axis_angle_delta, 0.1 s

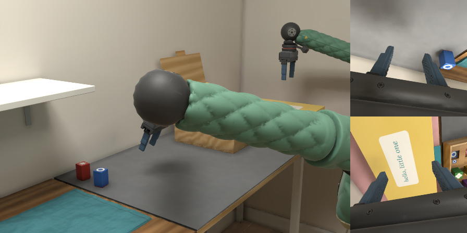R 606 -568 263, 0 0 -100, 0 100 0, 84. L 769 269 119, 42 5 -91, -13 99 0, 55. Base. Camera -121 1277 564, 59 -77 -25, -80 -60 -1

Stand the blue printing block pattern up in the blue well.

right position: 0.0 0.0 0.0
left position: 0.0 4.2 -0.2; rotation: 0.07 -0.67 0.74 0.7
base: 0.0 0.0 0.0
